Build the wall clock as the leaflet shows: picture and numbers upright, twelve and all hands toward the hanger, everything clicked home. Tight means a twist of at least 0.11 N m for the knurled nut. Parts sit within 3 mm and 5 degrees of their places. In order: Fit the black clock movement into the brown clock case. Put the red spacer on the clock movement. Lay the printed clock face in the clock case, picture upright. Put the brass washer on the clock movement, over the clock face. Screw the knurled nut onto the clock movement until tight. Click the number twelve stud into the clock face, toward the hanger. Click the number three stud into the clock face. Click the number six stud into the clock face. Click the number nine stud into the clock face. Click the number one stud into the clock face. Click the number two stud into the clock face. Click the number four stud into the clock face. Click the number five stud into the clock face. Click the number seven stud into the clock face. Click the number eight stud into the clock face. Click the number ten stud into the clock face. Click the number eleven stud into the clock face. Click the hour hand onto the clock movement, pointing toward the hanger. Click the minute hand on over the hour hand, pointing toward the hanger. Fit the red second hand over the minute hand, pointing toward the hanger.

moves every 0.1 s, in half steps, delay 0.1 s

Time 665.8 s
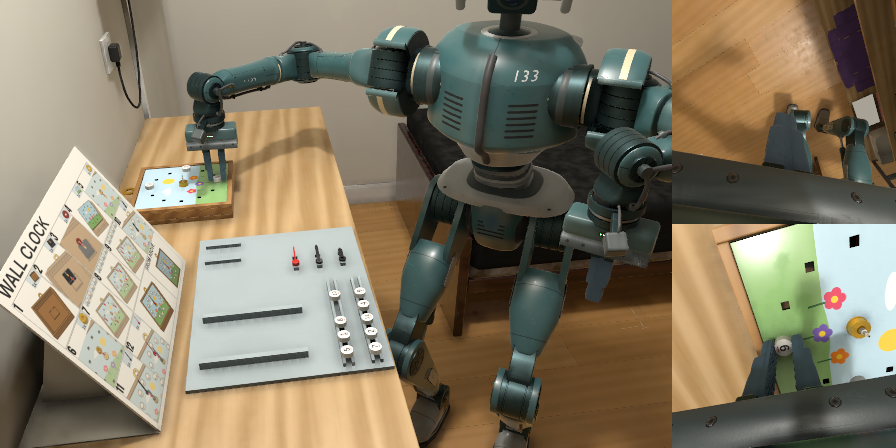C531 R425663569499600501401499486018e476612624 L588639425501600501416500555000e660594441

R499502501
R500502500
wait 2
R500508500
R500514500
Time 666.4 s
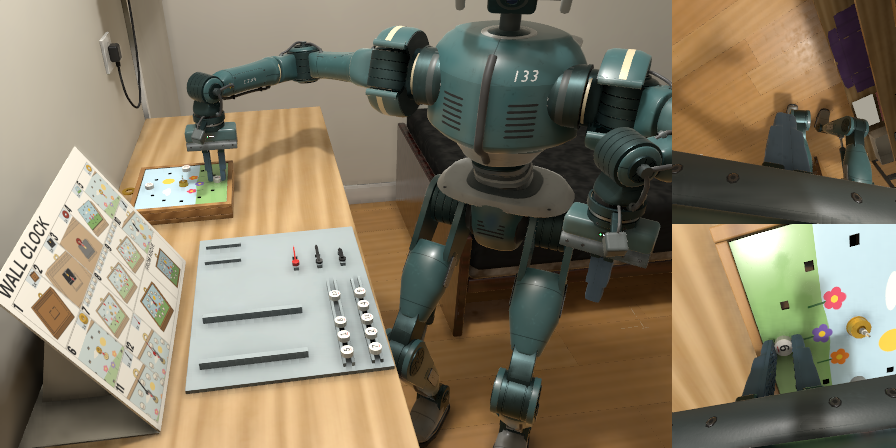C531 R425663569499600501401499486018e476612624 L588639425501600501416500555000e660594441

R500516500
R500520500
R500520500
hold
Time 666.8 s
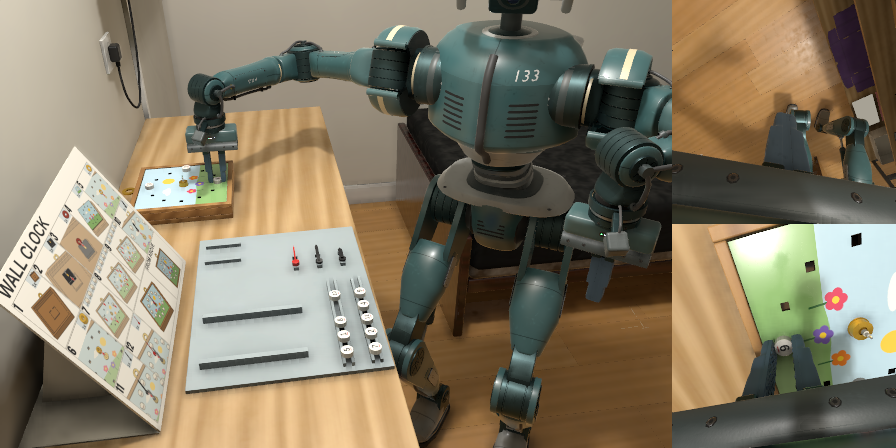C531 R425664569498600501401499486018e476611624 L589639425500600501416500555000e660594441

hold
R500512500
R500506500
R500502500
R500500500
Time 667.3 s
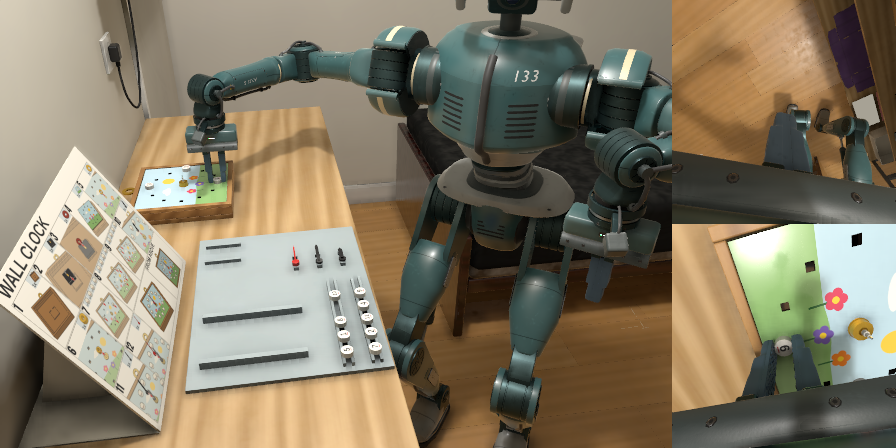C531 R425664569499600501401499486018e476611624 L588639425501600501416500555000e660594441

R500498500
Re500508497
hold
hold
R500498500500500500513
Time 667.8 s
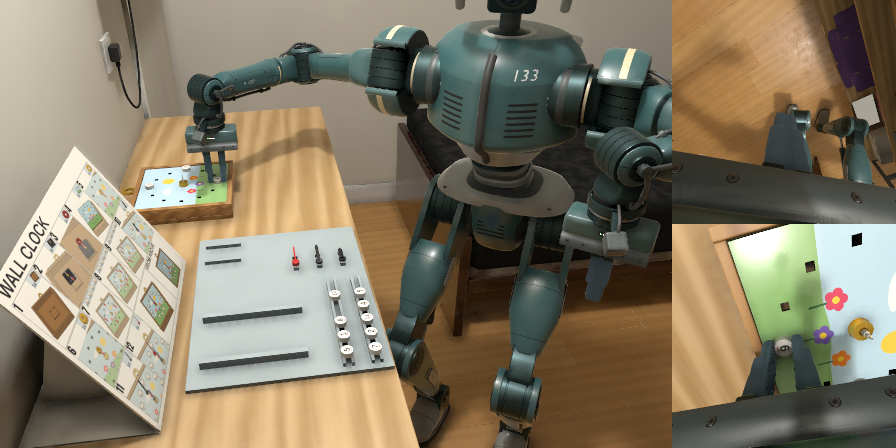C531 R425664569499600501401499486018e476613623 L588639425501600501416500555000e660594441

hold
hold
hold
hold
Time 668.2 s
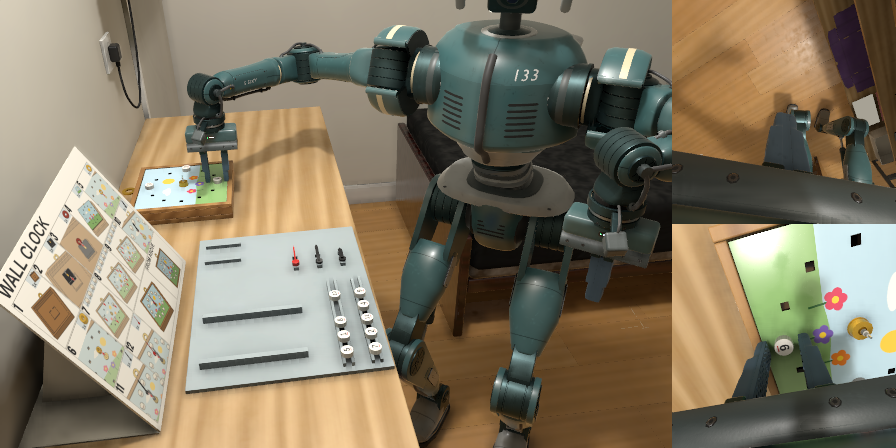C531 R425664569499600501401499486031e476612623 L588639425501600501416500555000e660594441

hold
R500484500
R504466496
R519452477
R537448455
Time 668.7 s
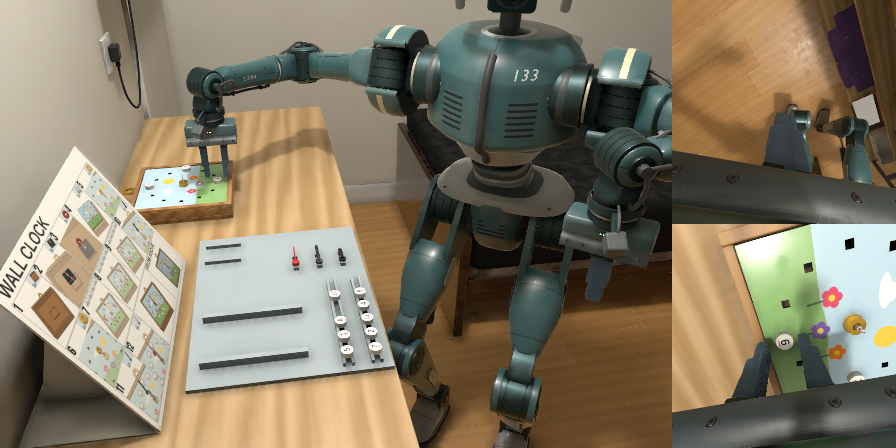C531 R426658567499600501401499486031e475612623 L588639425501600501416500555000e660594441

R557458427e474494478
R573474407e465494470
R582488395500500497500
R584494393
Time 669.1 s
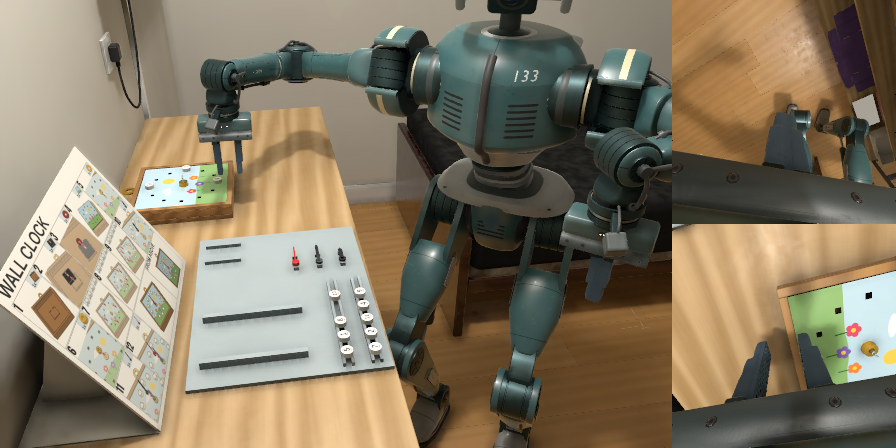C531 R440651549499600501401499486031e468609617 L588639425501600501416500555000e660594441

R587500392
R587500392
R586500391
R586500391
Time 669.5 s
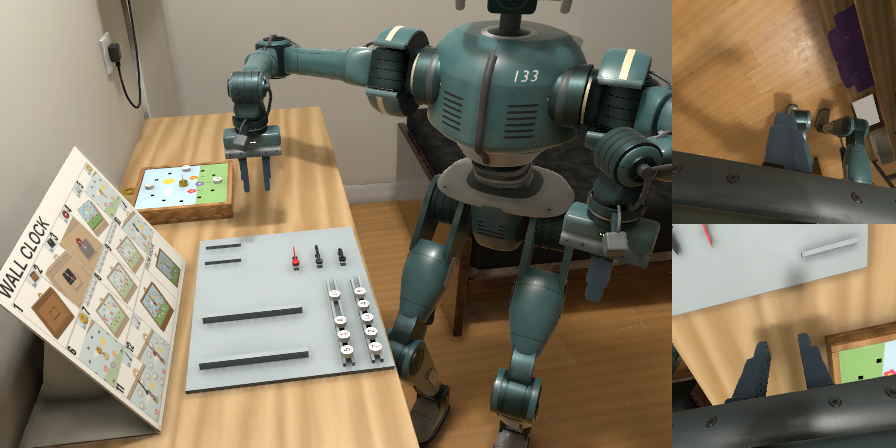C531 R458651527499600502401500486031e456601601 L588639425501600501416500555000e660594441

R586502391
R587500390499498499500e463446361
R587500390e476448356
R584498390e492458350
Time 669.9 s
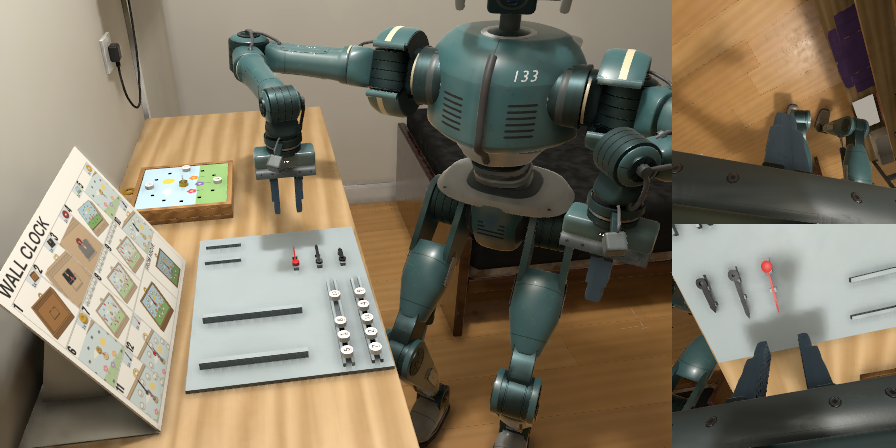C531 R476651504499600502401500485031e448590573 L588639425501600501416500555000e660594441

R586502391e508470348
R586502391499500499500e521474355
R586508391e535482357
R583516394
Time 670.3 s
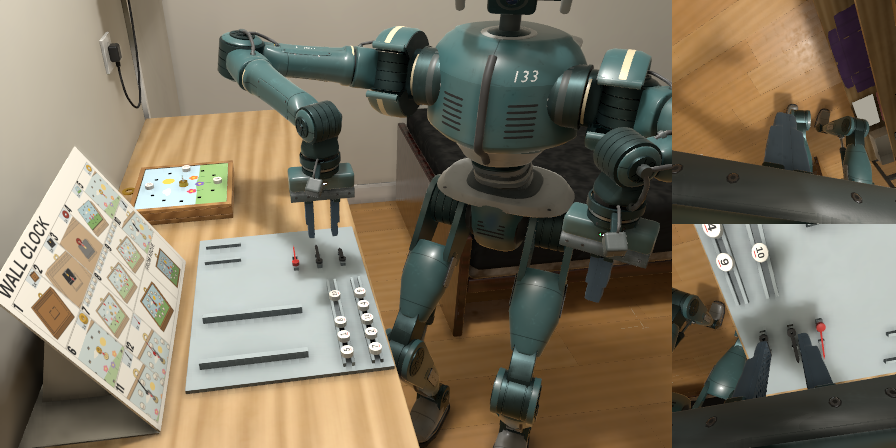C531 R494652482500600502401500485031e451585542 L588639425501600501416500555000e660595441

R569532409499500499500
R553544429
R531546458
R512540481
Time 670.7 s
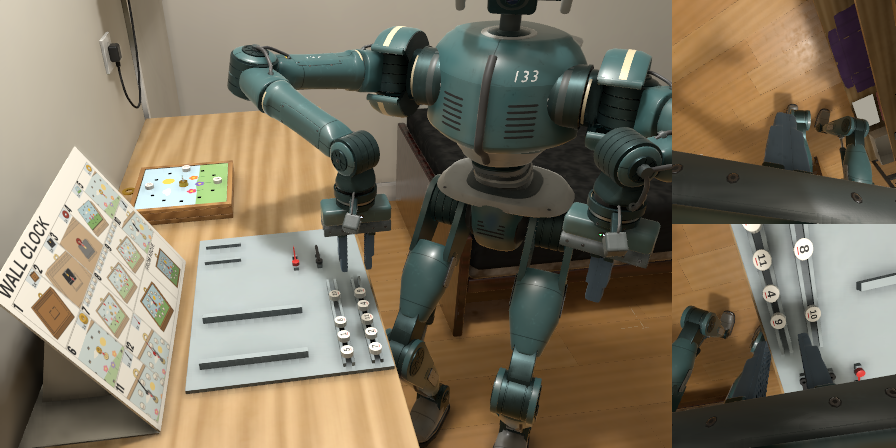C531 R505658468500600503401500485031e458587526 L588639425501600501416500555000e660594441

R501526493
hold
hold
hold
R500514500
